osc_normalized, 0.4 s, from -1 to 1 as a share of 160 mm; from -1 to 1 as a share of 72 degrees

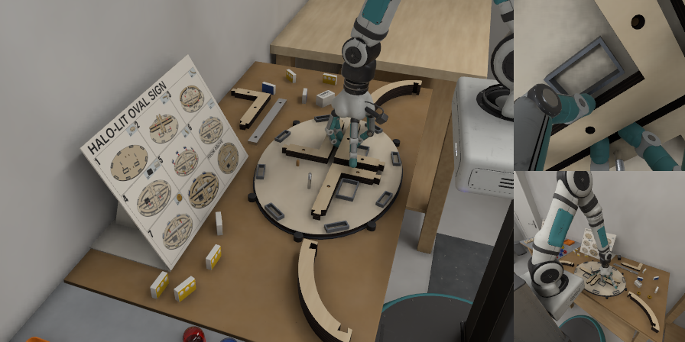R 388 -128 39, 2 0 -100, 100 -9 2, 31, tips 0 -20 146, 113 -36 129, 14 21 147, -15 21 147, -113 -36 129. Base. Camera 313 1013 786, 21 -77 -60, -96 -26 -1

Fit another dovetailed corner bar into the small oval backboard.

[-0.001, 0.003, -0.050, 0.005, -0.003, 0.000, 0.80, 0.000, -0.037, 0.030, 0.000, 0.000, 0.000, 0.013, 0.021, 0.012, -0.016, 0.031, 0.014, 0.000, 0.000, 0.000, 0.000, 0.000, 0.000]
